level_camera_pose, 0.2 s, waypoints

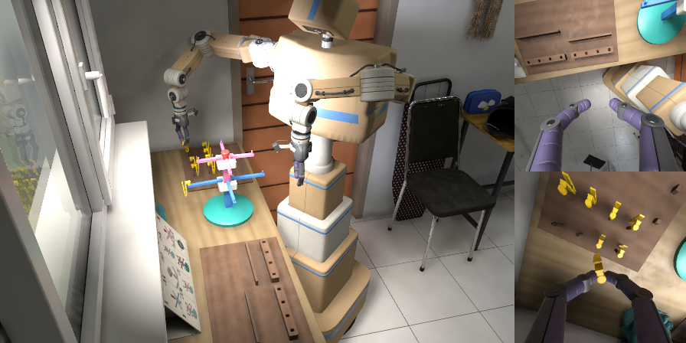R -340 1004 1706, 0 100 0, 60 0 -80, 6, tips 0 -10 145, 0 12 146. L 129 828 1166, -1 100 0, -11 0 99, 27, tips 0 22 146, 0 -22 147. Base. Camera 1177, 0 57 82, 100 1 0
R415751676500600500560500420006t500500500i500500500 L532707542499600500489500599027t500500500i500500500 B500500500

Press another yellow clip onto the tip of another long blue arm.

R415746664500600501586500450000t500529482i500457468 L532707542499600500489500599028
